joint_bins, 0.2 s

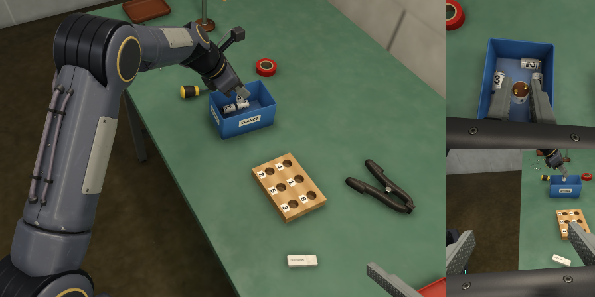R joints -19 5 -17 119 56 64 66, 363 -38 328, 6 92 -39, 100 -6 1, 110. L joints 22 42 -19 71 40 38 104, 622 483 114, 59 -12 -80, -20 -98 0, 20. Torso joints 522. Camera 152 -77 813, 37 49 -79, 82 -57 3

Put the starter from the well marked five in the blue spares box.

128 128 128 128 128 128 128 255 122 146 117 111 118 136 144 0 128
